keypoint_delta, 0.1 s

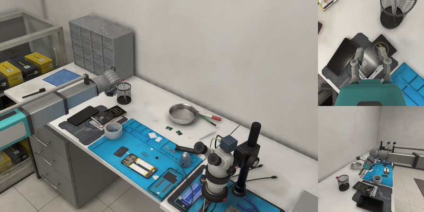R -220 883 1359, -13 78 61, 99 12 6, 30. Camera 1016, 2 58 82, 100 -3 0

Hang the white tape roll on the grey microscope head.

R494506482505522472505522467
